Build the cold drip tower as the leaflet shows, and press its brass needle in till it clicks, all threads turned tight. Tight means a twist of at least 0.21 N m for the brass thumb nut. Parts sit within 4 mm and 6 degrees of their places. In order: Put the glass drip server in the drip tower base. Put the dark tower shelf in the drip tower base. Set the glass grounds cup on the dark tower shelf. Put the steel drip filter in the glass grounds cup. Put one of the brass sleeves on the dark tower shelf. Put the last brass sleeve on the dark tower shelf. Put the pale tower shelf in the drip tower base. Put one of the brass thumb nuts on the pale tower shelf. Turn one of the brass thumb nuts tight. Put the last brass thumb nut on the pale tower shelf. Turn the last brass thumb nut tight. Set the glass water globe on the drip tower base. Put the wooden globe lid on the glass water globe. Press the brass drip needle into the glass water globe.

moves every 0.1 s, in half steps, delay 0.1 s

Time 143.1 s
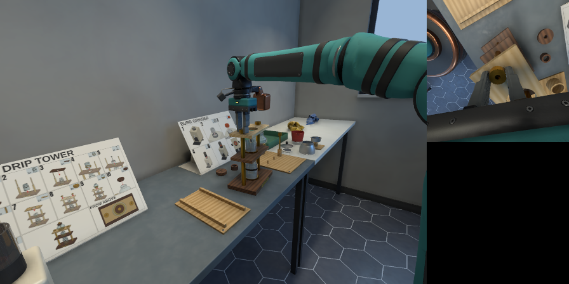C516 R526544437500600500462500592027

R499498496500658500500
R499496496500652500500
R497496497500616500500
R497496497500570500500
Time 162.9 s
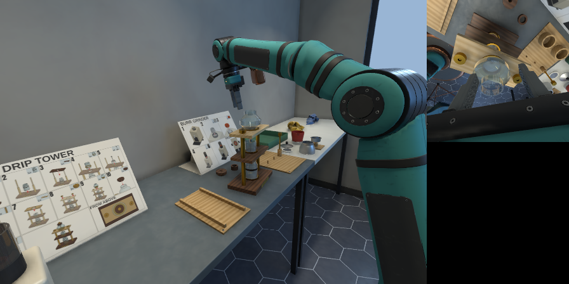C516 R522525461523597504484500599068

R437574544510458469514
R441592543510462472500
R449610539511466476500
R462626532509472481500
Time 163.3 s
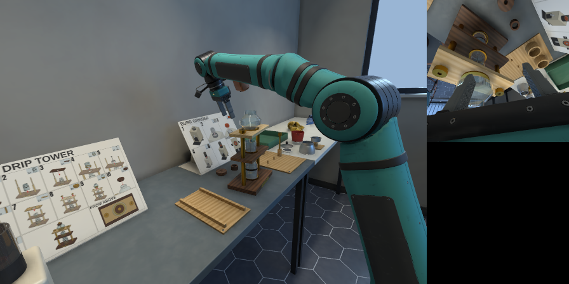C516 R513536468536592514463500593082

R470638527509478486500
R479642522508482490500
R482644519506486492500
R481644518506486492500
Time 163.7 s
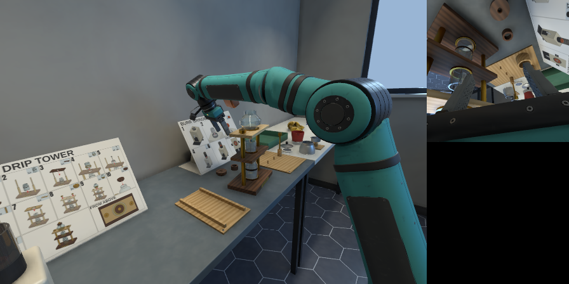C516 R508558473541588522452500588082

R481644518506488492500
R482640516506488492500
R484630515505488493500
R487608512504490496500
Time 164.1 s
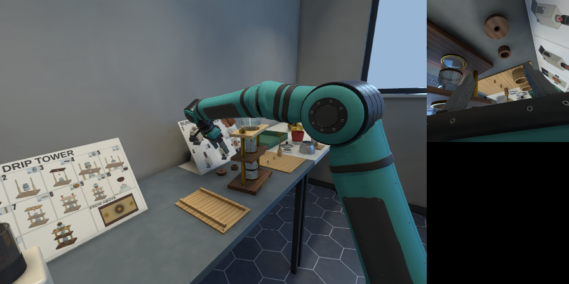C516 R505580476544585528446500584082

R491582508504492496500
R496550504
R497526500
hold
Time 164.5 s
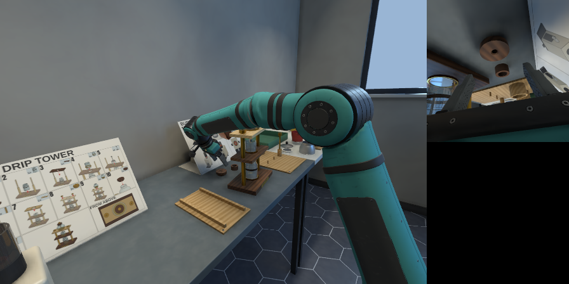C516 R504593477545584531443500582082

hold
hold
hold
R501516499
R501532499
